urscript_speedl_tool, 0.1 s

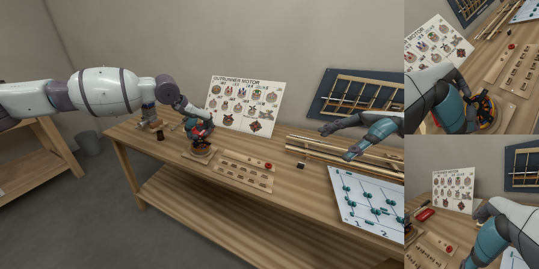R 414 259 367, -66 74 15, 24 1 97, 119, tips 21 -14 152, 30 130 154, 6 130 154. L -8 354 533, 1 100 -2, -85 0 -52, 12, tips 24 -35 133, 26 -81 135, 9 -54 92. Base. Head 29 32. Camera 436, 0 54 84, 100 0 0

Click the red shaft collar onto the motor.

speedl(in_tool([0.000, 0.000, 0.000, 0.00, 0.00, 0.00]), a=5) # right
rq_move(0) # right
set_thumb([0.000, 0.000, 0.000]) # right
set_index([0.000, 0.000, 0.000]) # right
set_middle([0.000, 0.000, 0.000]) # right
speedl(in_tool([0.110, -0.086, -0.089, 0.00, 0.00, 0.00]), a=5) # left
rq_move(210) # left
set_thumb([0.000, 0.000, 0.000]) # left
set_index([0.000, 0.000, 0.000]) # left
set_middle([0.000, 0.000, 0.000]) # left
set_base([0.000, 0.000, 0.00])
set_head([0.00, 0.00])
